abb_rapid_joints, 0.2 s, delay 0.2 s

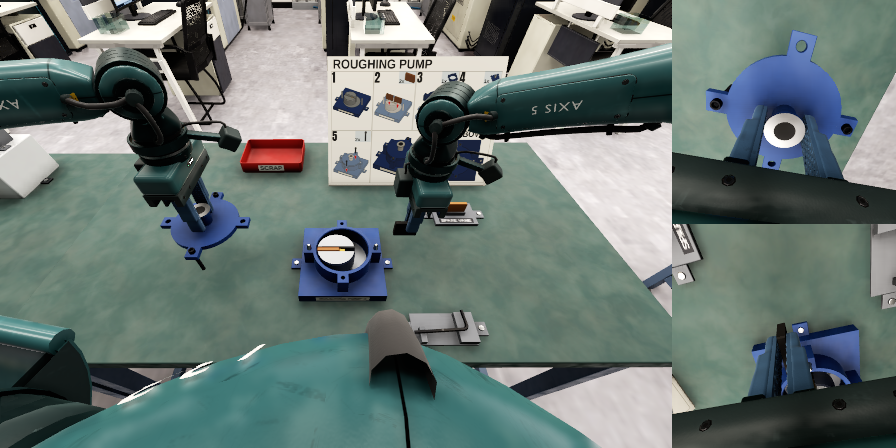R joints 110 20 -120 96 -72 67 -32, 458 -68 110, 0 0 -100, -99 -17 0, 7. L joints 116 68 -115 121 -82 85 -30, 376 289 151, -2 0 -100, -99 -16 2, 34. Torso joints 422. Base. Head 10 49. Camera 107 13 486, 65 11 -75, 17 -99 0
T_ROB_R: MoveAbsJ [110.5,19.8,-119.8,96.0,-71.6,66.5,-32.4], vmax, fine, tool0;
T_ROB_R: g_MoveTo 7.0;
T_ROB_L: MoveAbsJ [115.6,67.5,-115.0,121.0,-81.6,84.7,-29.7], vmax, fine, tool0;
T_ROB_L: g_MoveTo 33.7;
Set_torso [421.5];
Set_base [0.0,0.0,0.0];
Set_head [9.7,48.8];

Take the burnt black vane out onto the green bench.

T_ROB_R: MoveAbsJ [106.7,26.1,-124.7,93.3,-75.1,62.8,-40.7], vmax, fine, tool0;
T_ROB_R: g_MoveTo 0.2;
T_ROB_L: MoveAbsJ [115.8,67.5,-114.9,121.0,-81.4,84.9,-29.7], vmax, fine, tool0;
T_ROB_L: g_MoveTo 0.0;
Set_base [-0.1,0.0,0.0];
Set_head [9.8,48.7];
